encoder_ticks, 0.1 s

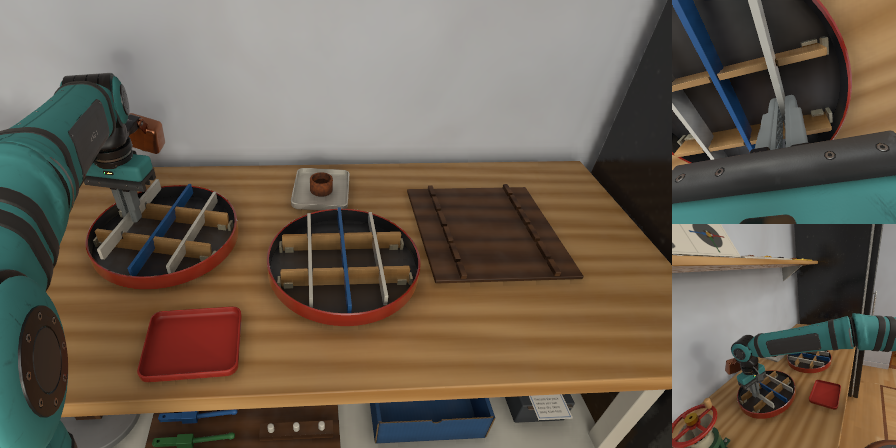R joints -18 8 94 0 78 24, 700 212 930, 0 0 -100, 10 100 0, 5. Camera 42 -203 1475, 77 4 -63, 6 -100 2
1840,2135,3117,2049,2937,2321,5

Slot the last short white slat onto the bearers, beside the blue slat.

1839,2136,3131,2048,2922,2322,0
